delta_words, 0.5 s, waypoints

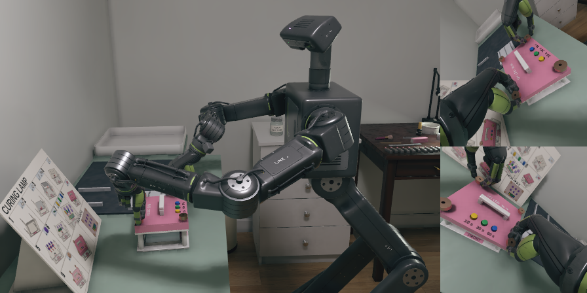R -135 555 1242, 0 100 -1, -100 0 -9, 17, tips 14 29 124, 24 61 125, 6 61 125, -10 42 58, -22 41 52. L -238 555 1064, 1 100 0, 9 0 -100, 17, tips 16 -31 124, 23 -63 125, 6 -63 125, -10 -42 56, -22 -41 51. Base. Camera 661, -1 31 95, 100 2 0

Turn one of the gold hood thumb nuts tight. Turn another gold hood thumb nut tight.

R near 1 cw 11 open 13t501493500i500508500m500508500r500500501l500500501 L right 1 away 1 cw 11 open 10t500506500i500494500m500494500r500501501l501501501 B500500500
